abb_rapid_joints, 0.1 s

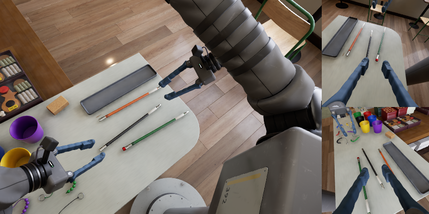R joints 114 7 128 140 54 123 127, 340 -321 162, 56 59 -59, 74 -67 3, 36. L joints 58 32 -66 98 -95 83 -82, 441 -32 136, -33 -72 -61, -92 38 5, 37. Camera 269 58 763, 9 -46 -89, -89 -43 13
T_ROB_R: MoveAbsJ [114.4,7.0,127.8,140.5,53.9,122.7,126.9], vmax, fine, tool0;
T_ROB_R: g_MoveTo 36.3;
T_ROB_L: MoveAbsJ [58.0,32.2,-66.1,97.7,-95.2,82.9,-82.1], vmax, fine, tool0;
T_ROB_L: g_MoveTo 36.5;

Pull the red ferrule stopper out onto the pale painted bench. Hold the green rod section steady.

T_ROB_R: MoveAbsJ [109.1,2.1,137.3,140.5,60.1,121.9,123.4], vmax, fine, tool0;
T_ROB_R: g_MoveTo 35.9;
T_ROB_L: MoveAbsJ [56.0,28.4,-68.4,96.2,-96.0,81.3,-85.9], vmax, fine, tool0;
T_ROB_L: g_MoveTo 36.4;
